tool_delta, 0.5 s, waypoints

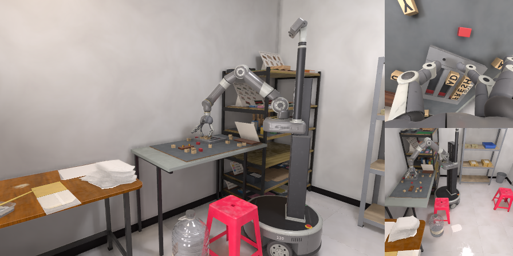R 119 400 2013, -5 100 3, -89 -6 45, 35, tips 0 -30 176, 30 122 160, 0 28 178, -30 122 160. Base. Camera 491, 0 17 99, 100 1 0

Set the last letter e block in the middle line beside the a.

R647480494500504438499t500500499i500503497m500500500r500504497 B500500500
